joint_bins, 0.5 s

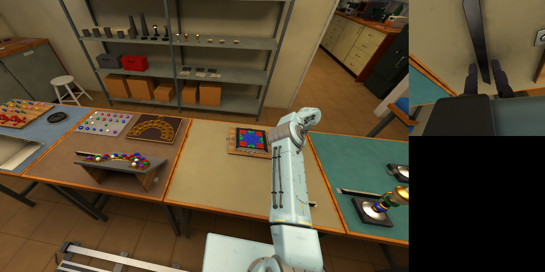R joints -1 76 -53 52 30 85 121, 720 -202 27, 0 0 -100, 10 99 0, 25. Torso joints 533. Base. Camera 20 198 703, 70 12 -71, 17 -99 0

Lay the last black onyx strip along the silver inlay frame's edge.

127 129 128 128 129 126 129 87 128 128 128 128
